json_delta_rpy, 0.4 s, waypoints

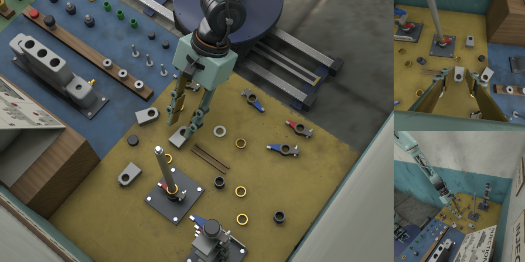R 790 453 84, 50 -1 -86, -3 -100 -1, 45. Camera 1136 862 1223, -28 -29 -91, -62 78 -6

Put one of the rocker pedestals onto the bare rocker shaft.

{"arm": {"position": {"x": -0.9, "y": -1.0, "z": -52.9}, "rotation": {"roll": -0.4, "pitch": 0.4, "yaw": -0.2}}}
